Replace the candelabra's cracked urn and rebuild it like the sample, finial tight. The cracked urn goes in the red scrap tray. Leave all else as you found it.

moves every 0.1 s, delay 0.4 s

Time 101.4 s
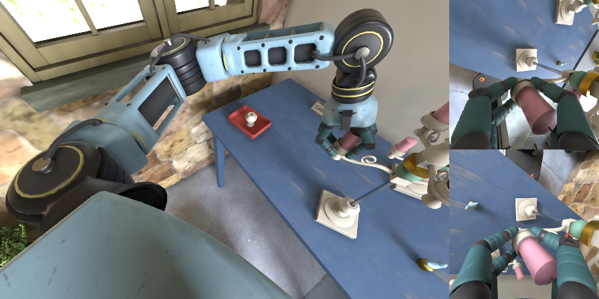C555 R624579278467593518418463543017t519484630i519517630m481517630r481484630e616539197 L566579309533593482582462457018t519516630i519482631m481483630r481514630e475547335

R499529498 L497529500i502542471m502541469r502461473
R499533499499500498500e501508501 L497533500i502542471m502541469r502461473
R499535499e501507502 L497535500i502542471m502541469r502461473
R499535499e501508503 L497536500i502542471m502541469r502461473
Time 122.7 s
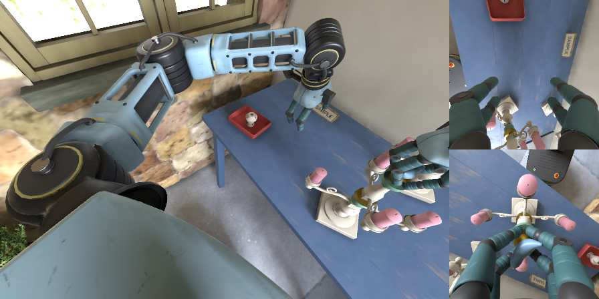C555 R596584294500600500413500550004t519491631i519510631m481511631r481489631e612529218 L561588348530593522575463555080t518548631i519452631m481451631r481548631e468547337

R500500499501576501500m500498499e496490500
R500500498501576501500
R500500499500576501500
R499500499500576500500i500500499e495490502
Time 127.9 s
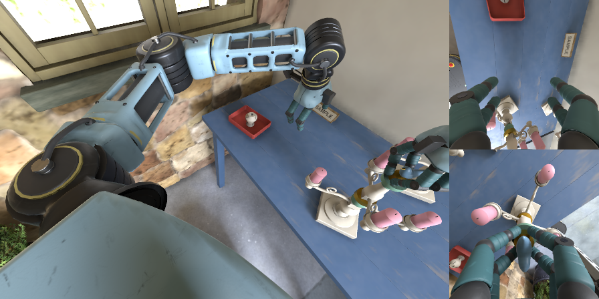C555 R596585294500600500493500400008t519488631i519512631m481512631r481488631e613534219 L560588348530593522575463555080t518548631i519452631m481451631r481548631e468547337

R499498500501565500500t499504498i500491496m500492496r500509496e499496500
R499499500501573500500m500492497r500509497
R499499499501575500500t500504499i500492497m500493497r500508497e498493501
R499499499500576501500
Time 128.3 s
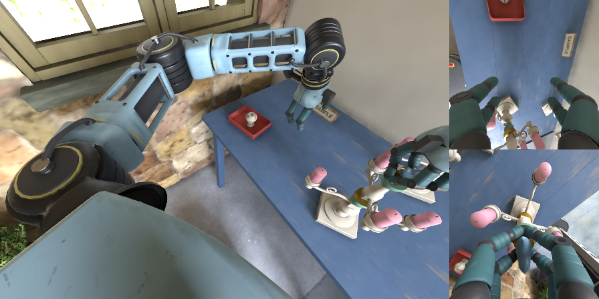C555 R596585293500600500480500402000t519492630i519508630m481508630r481492630e612534219 L560588347530593522575463555080t518548631i519452631m481451631r481548631e468547337

R499499499500576501500e497492501
R499499499500576501500t499503499i500494498m500494498r500506498
R499499499500576500500t499502499i500496498m500496498r500504498
R499499499500576500500t499501500i500497499m500497499r500503499e497493502
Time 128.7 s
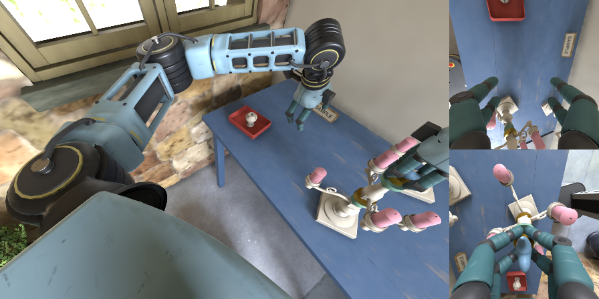C554 R596585294501600500415501447001t519491630i519508630m481509630r481492630e612533219 L560588348530593522575463555080t518548631i519452631m481451631r481548631e468547337

R499499499500576500500t499501500i500498499m500498500r500502499
R499499499500576500500t499500500i500499500m500499500e497491501
R499499499500576500500r500501500
R499500499500576500500i500499500m500499500e497492501
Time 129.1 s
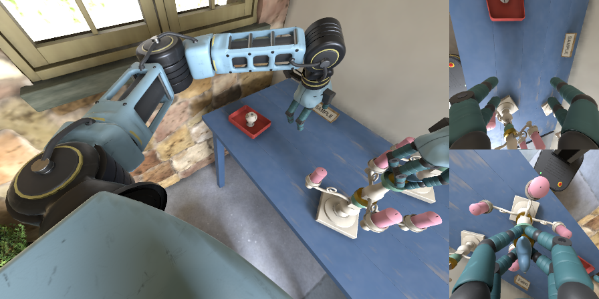C555 R596585294500600500404500530002t519491630i519509630m481509630r481491631e612530218 L560588348530593522575463555080t518548631i519452631m481451631r481548631e468547337

R499500499501576500500
R499500499501576500500e496491500
R499500499501576500500i500500499r500500499
R499500499500576500500m500500499e495490502
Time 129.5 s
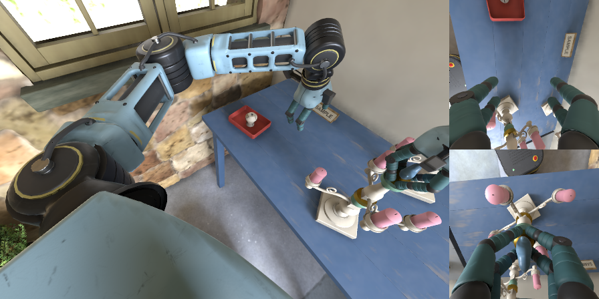C555 R596585294500600500460500592003t519490631i519509631m481510631r481491631e611528218 L560589347530593522575463555080t518548631i519452631m481451631r481548631e468547337

R499499499500576500500t500499500
R499499499500576501500e495490502
R499499499501576500500t500502500i500496499m500496499r500503499
R499499499501576500500t500505498i500492497m500492497r500508497e494489502
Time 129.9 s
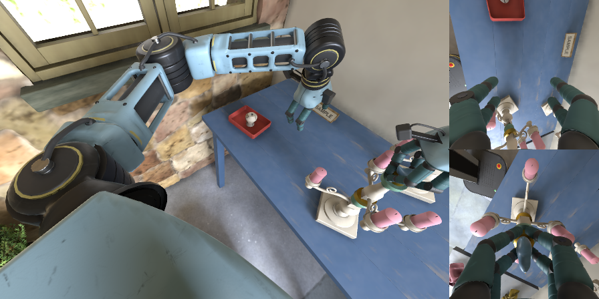C555 R596585294500600500534500594003t519490631i519509631m481510631r481491631e610525218 L560588348530593522575463555080t518548631i519452631m481451631r481548631e468547337

R499499499500576500500t500507497i500489496m500489496r500511496
R499499499500576500500t499506497i500491496m500491496r500509496e493488503
R499499500500576500500t499501499i500496498m500496498r500504498
R499499500500572500500t499494501i500505500m500505500r500495500e492488503
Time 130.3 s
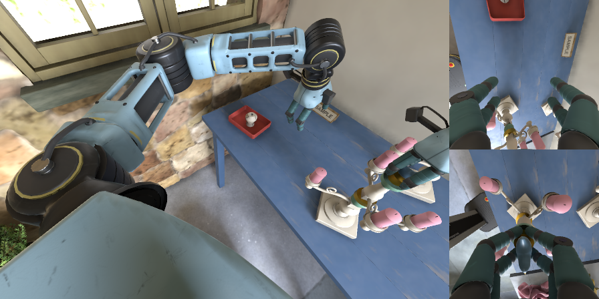C555 R596585294500600500597500525003t519491631i519509630m481509630r481491630e608522218 L560588348530593522575463555080t518548631i519452631m481451631r481548631e468547337

R499499499500552500500t500489501i500511501m500511501r500489501
Rt500489501i500512501m500511501r500488501
Rt500492501i500511501m500510501r500489501
Rt500497500i500505500m500504500r500495500
